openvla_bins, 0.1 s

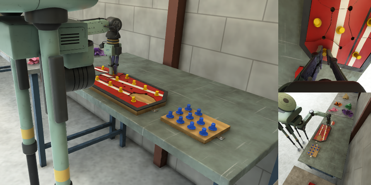R -144 -116 1332, -6 93 37, -54 28 -79, 11. Base. Camera 446, 6 -93 -37

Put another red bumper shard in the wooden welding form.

128 128 128 128 127 128 0 128 128 128
